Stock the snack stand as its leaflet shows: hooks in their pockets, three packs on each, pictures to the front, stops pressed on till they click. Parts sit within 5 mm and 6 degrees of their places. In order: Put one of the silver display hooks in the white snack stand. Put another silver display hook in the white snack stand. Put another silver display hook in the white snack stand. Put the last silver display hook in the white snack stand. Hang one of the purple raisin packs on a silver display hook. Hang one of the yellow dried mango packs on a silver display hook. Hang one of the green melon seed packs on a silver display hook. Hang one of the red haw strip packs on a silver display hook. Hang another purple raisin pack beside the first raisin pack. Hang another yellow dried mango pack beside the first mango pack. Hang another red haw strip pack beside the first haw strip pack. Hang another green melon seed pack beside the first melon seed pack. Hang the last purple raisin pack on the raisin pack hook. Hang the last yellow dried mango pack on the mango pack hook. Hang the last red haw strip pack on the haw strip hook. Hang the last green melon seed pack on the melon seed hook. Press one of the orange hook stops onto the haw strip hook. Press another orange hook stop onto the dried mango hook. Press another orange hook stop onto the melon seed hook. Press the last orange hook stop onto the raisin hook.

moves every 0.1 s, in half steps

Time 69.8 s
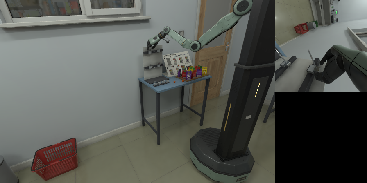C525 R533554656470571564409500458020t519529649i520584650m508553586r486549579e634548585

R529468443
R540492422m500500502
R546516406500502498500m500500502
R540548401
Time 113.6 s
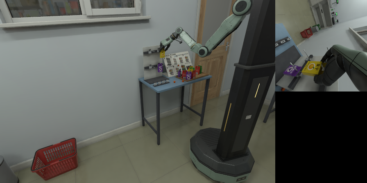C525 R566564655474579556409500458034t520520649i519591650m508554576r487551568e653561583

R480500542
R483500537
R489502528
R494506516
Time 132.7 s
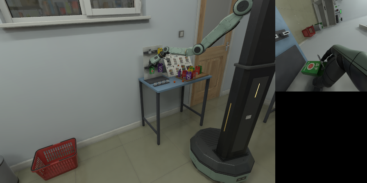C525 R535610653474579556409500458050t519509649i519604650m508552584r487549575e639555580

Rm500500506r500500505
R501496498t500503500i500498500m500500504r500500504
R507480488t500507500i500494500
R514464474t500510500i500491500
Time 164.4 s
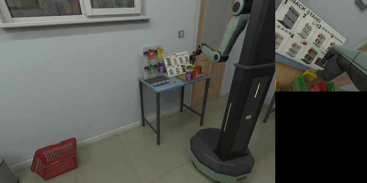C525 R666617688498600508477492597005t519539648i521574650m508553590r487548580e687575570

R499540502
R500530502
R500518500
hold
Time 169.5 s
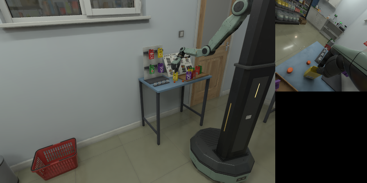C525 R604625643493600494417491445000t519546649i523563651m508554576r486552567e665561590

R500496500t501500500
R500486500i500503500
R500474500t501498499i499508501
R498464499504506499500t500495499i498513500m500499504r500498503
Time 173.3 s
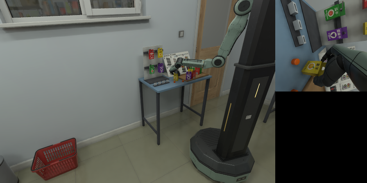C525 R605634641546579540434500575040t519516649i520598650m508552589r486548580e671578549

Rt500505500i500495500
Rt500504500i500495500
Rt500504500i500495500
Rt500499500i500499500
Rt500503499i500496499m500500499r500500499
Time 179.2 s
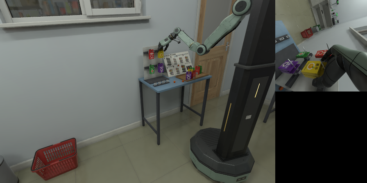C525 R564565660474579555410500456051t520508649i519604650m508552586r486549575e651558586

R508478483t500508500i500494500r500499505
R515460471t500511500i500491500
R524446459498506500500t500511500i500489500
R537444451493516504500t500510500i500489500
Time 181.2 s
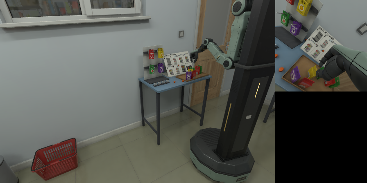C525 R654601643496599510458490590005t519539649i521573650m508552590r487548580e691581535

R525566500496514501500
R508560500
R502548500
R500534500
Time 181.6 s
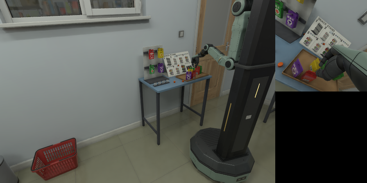C525 R658614642496600508464491593005t519539649i521573650m508552589r487548580e691581530

R500518500
R500504500500500500500
hold
hold
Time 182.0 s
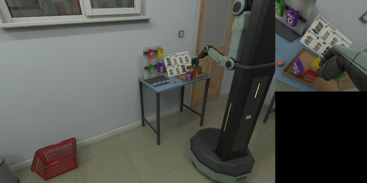C525 R658616642496600508464491593005t519539649i521573650m508552589r487548580e692581530

R500504500
R500520500
R502536500500498500500
R502538500
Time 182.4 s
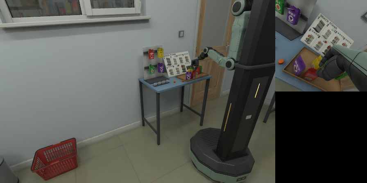C525 R658621642496600508463491592005t519539649i521573650m508552589r487548580e692581529

R500532500
R500518498
hold
R500500500
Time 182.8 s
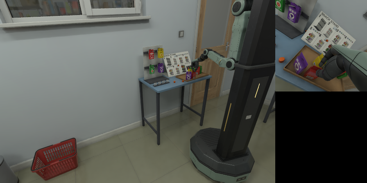C525 R658624642496600508463491592005t519539649i521573650m508552589r487548580e692581528

hold
Rt500504499i500499500
Rt500507499i500496500
R500502500t500506500
Rt500504500i500496500m500501500
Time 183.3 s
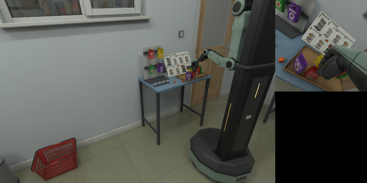C525 R658625642496600508463491592000t520545649i521570650m508552589r487548580e692581528

Rt500503500i501496500
Rt500504500i501496500
Rt500504500i501496500
Rt500504500i500496500
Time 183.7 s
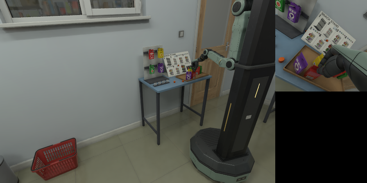C525 R658625643496600508463491592000t520548649i522566650m508553589r487548580e692581528

Rt500502499i500498499r500500499
Rt500505498i500495498m500500498r500500497
Rt501507497i501493497m500500496r500500496
R500496500
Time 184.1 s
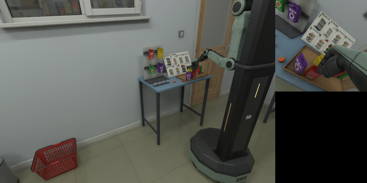C525 R658625642496600508463491592000t520549648i522565650m508553587r487549577e692581528

R500478500m500500496r500500496
R500456500m500500496
R499436502m500500496r500500497
R499422502m500500496r500501497
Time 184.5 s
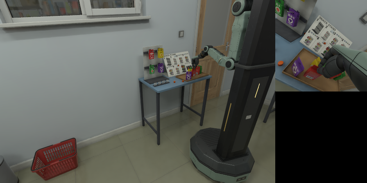C525 R658614643496600508463491592000t520549648i522565650m508553582r487549573e692581529

R500416500
R498416500498498500500m500500496r500501497
R481424497498492500500
R457434493500482502500m500500497r500501497
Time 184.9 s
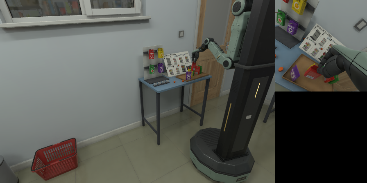C525 R655596642495600508459491591000t520549648i522565650m508553578r487550570e690581536

R423456483501468504500m500501497
R396478473501454504500
R384498468499446504500r500501499
R383508464499444504500
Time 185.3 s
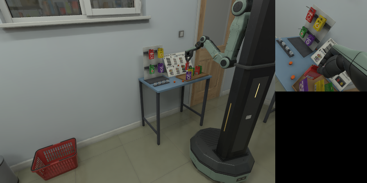C525 R632592636491599506430489571000t520549648i522565650m508554575r486551568e688581543

R386514459499440504500
R391520454499438504500
R397524452500436502500
R402526449500436502500
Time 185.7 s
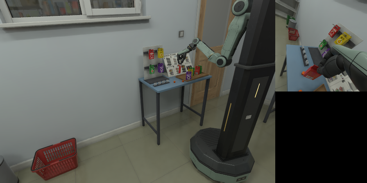C525 R608597625489599502406489531000t520549648i522565650m508554575r486551568e683580550

R405528446499438502500
R407528445500438500500
R410530447502438500500
R416536447500440500500
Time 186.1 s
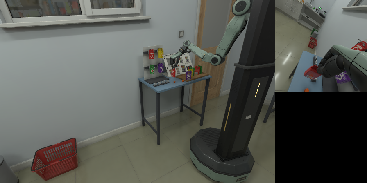C525 R588604613491600497402490484000t520549648i522565650m508554575r486551568e673577558

R430544454500448500500
R445552465500460500500
R468558479500478500500
R488560493500492502500
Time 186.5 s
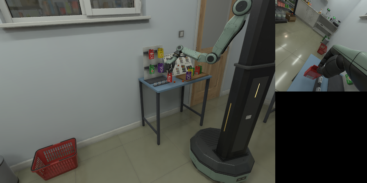C525 R578616606493600496409492460000t520549648i522565650m508554575r486551568e665574563

R500554498
R502544500
R500532500500500500500
R500522500
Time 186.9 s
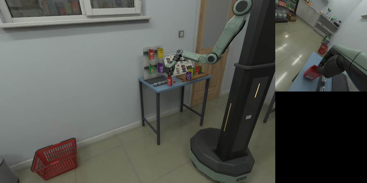C525 R578625606493600495409491460000t520549648i522565650m508554575r486551568e665574563

R500512498
hold
hold
hold
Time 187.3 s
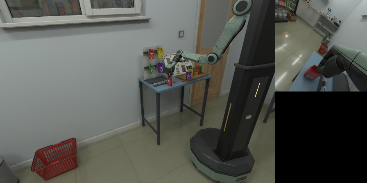C525 R578626606493600495409491460000t520549648i522565650m508554575r486551568e666574562

R500498502t500503499i500497499
Rt500501500i500499500
R500496500t500499500i500501500
R500494500
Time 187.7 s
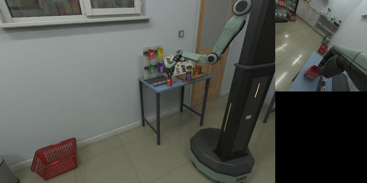C525 R578625606493600495409491460000t519547649i522566650m508554575r486551568e666574562

R500486500t500499500i500501500
R500474500t500499500i500502500
R500464498502504500500t500495500i499505500m500500501r500500501
R498460499505512497500t500490500i499509500m500500502r500498505
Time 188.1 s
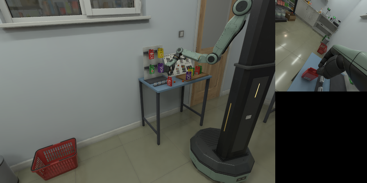C525 R578619606493600497408492462000t519544648i522569650m508554576r486551568e666574562

R497468497512524491500t500488500i498512500m500498508r500499506
R495480495518536489500t500487500i498513500m500499506r500499506
R492492494522546488500t500487500i498512500m500499509r500499506
R491502496526550487500t500488500i499512500m500500506r500499505
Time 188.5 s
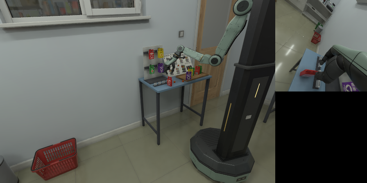C525 R577615606503599511401504491020t519529648i520584650m508553585r487549576e668577555

R491508496528550487500t500488500i499511500m500500506r500499504
R493510496526550487500t500488500i500511500
R495512497526548489500t500489500i500510500
R495514497526548489500r500500501
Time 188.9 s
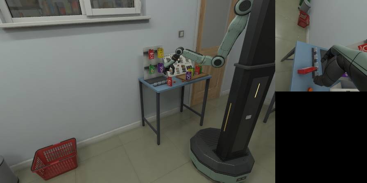C525 R576617606520595526405512530041t519515649i519598650m508553589r487549579e669578547

R497516497528550489500
R497516497530550488500m500500501
R497516495529546491500
R497514497525542492500
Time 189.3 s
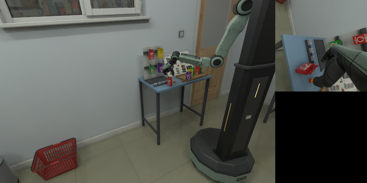C525 R577620606538586534424508565044t519513648i519600650m508553590r487549580e663577544

R499514496521536493500
R500510498519530493500
R500508498515524494500
R500506498512518497500
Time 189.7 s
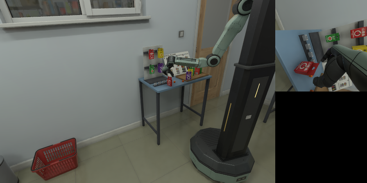C525 R577622605549580535440501580045t519513648i519600650m508553590r487549580e654574544

R500502498508510498500
hold
hold
R502504501500502500500
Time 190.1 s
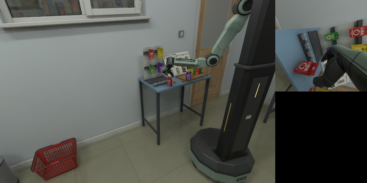C525 R577622605550579536443500582045t519513648i519600650m508553590r487549580e652573543

R502518501498506500500
R502532501498508500500
R500536500500506500500
R502536500500504500500
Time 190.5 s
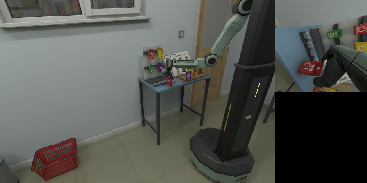C525 R577629605552579532447500585044t519513648i519600650m508553590r487549580e650572544

R502532500
R500524500
R500512500
hold
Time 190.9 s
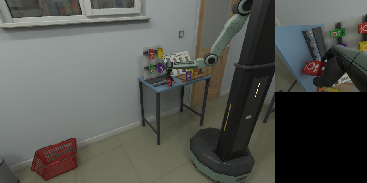C525 R578634605552579532448500585044t519513648i519600650m508553590r487549580e649572544

R500500500
hold
Rt500503500i500498500
R500500500t500506500i500495500
R498502500
Rt500505500i500495500
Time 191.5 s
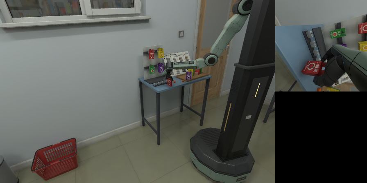C525 R577634605552579532448500585038t519517649i519596650m508553590r487549580e649572544

Rt500504500i500495500
R502500500500502498500i500495500
Rt501500500i500499500
R500500500500500500500t501504500i501496500m500500498r500500499
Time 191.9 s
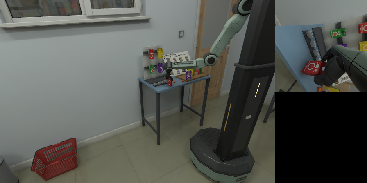C525 R577634605553579532448501586035t519519649i519593650m508553590r487549580e648571544

Rt500509499i501492499m500499496r500500496
Rt500510499i501490499
Rt500511499i501489499m500500496r500500496
R500496500m500500496r500500497
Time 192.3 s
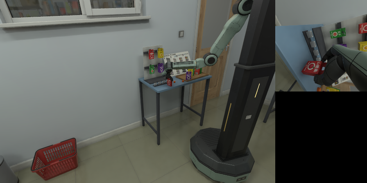C525 R577634605553579532448500585033t519520649i519592650m508552586r487549576e649572544

R500478500m500500496r500500497
R500456500500498500500t501511499m500500496r500500497
R495434503500492500500m500500496r500501497
R489416505500482500500
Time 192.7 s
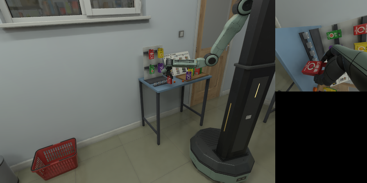C525 R577625606552579533445500584033t519520649i519592650m508552580r487549572e650572544

R478404510498464499500m500500496r500501497
R467402515498448499500
R461404518498440499500m500501498r500501497
R464412520498438499500
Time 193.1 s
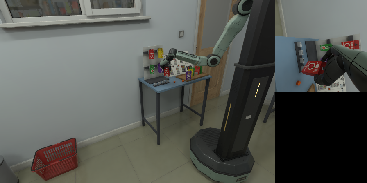C525 R569603609537579548419502559033t520520649i519592650m508552577r487550569e655574545

R464416520500438500500m500502499r500502498
R464418520500438502500
R464418522500438502500
R465420524500438502500
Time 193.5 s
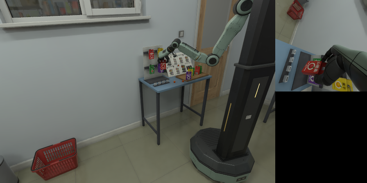C525 R560585614510579560401502514034t520520649i519592650m508554576r486552567e656574549

R465426525500440502500
R466430527499444502500
R468438535499450502500
R467452541500458500500
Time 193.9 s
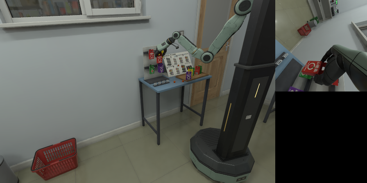C525 R551569620483579559404501472034t520520649i519592650m508554576r486552567e649569561

R470468545500472500500
R476482543498486500500
R482494536
R487498528
